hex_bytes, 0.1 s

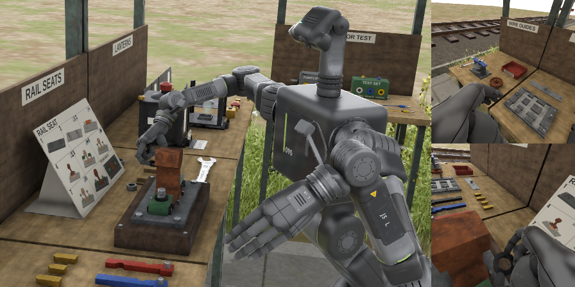R -144 639 1692, 24 89 -39, -85 -1 -53, 22, tips 17 21 107, 17 71 108, 6 45 63, -10 42 56, -22 42 51. L 91 474 957, -51 77 39, 60 0 80, 96, tips 15 12 123, 21 -106 124, 4 -106 125, -13 -107 122, -28 -104 102. Base. Camera 794, 2 31 95, 100 -6 0

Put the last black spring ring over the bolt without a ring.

80E73E822800800800EEE8008008008008008008008008008008008008008008007FF8077FC800800800000800800800800800800800800800800800800800800800800800800
